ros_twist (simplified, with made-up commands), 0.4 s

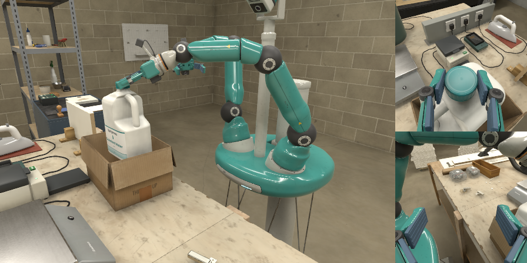R 329 -163 423, 33 92 -20, 94 -34 -3, 96. L 626 -159 406, 77 -47 -43, -53 -85 0, 46. Camera 986 749 559, -57 -75 -33, -80 60 0

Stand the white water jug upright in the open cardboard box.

right_twist: {linear: {x: 0.000, y: 0.000, z: 0.000}, angular: {x: 0.00, y: 0.00, z: 0.00}}
right_gripper: {position: 0.096}
left_twist: {linear: {x: -0.001, y: 0.001, z: -0.203}, angular: {x: 0.00, y: 0.00, z: 0.00}}
left_gripper: {position: 0.036}
